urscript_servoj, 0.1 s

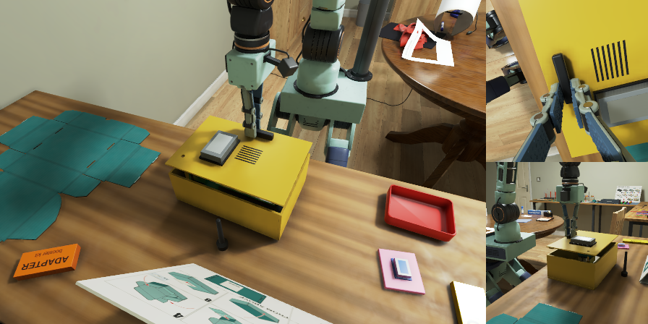R joints 4 7 -11 108 1 65 81, 425 -99 158, 0 0 -100, 99 -12 0, 13. Torso joints 227. Base. Camera 905 56 545, -66 -25 -71, -32 95 -4
servoj([0.0681, 0.1187, -0.1896, 1.8932, 0.0224, 1.1318, 1.4211])
rq_move(231)
set_torso([0.227])
set_base([0.000, 0.000, 0.0000])

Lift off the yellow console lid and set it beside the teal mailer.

servoj([0.0732, 0.1046, -0.1936, 1.8832, 0.0198, 1.1478, 1.4134])
rq_move(255)
